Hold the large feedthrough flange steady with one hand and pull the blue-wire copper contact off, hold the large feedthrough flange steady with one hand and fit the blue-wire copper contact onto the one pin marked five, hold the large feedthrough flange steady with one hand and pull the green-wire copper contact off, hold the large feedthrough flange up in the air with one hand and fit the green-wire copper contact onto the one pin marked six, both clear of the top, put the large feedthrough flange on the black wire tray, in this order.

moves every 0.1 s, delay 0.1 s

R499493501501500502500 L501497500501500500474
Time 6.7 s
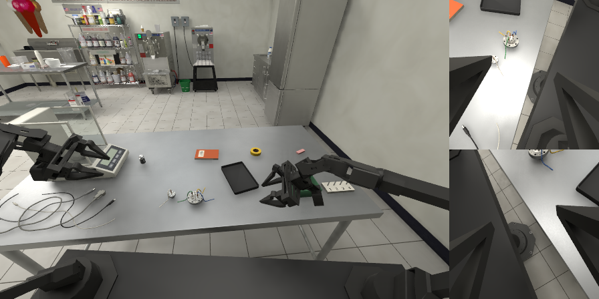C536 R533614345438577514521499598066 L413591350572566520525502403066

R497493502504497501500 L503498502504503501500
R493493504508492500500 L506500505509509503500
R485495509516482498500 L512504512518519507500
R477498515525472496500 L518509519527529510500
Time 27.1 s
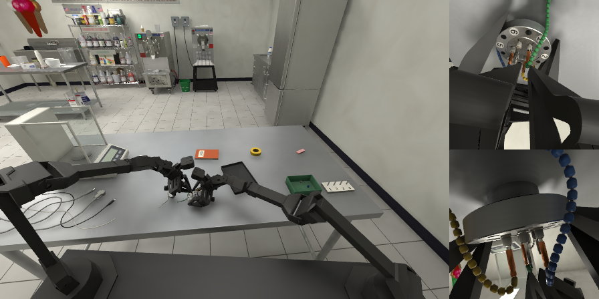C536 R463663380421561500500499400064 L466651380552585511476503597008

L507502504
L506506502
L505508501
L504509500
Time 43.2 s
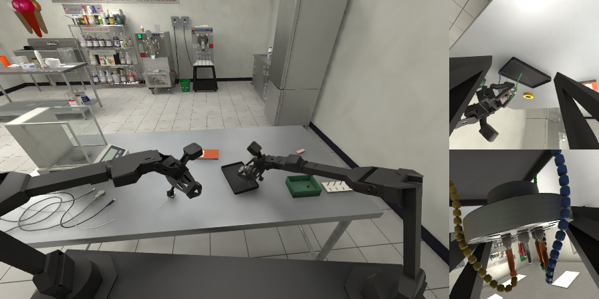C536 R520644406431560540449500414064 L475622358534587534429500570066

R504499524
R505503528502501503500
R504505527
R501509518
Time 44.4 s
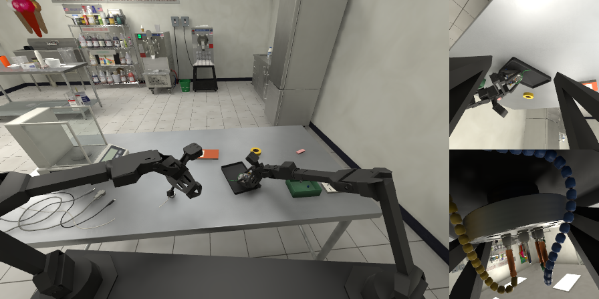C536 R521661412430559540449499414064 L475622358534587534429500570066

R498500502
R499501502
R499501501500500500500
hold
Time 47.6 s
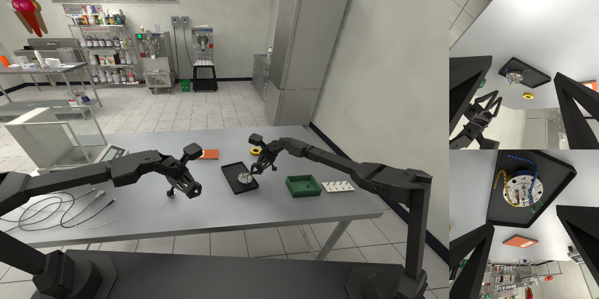C536 R536639403459587525449500414066 L475622358534587534429500570066

hold
hold
hold
hold
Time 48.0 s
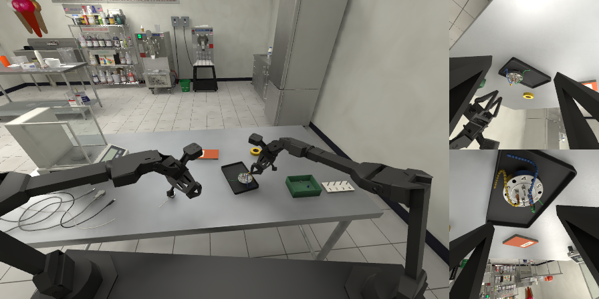C536 R536639403459587525449500414066 L475622358534587534429500570066

done
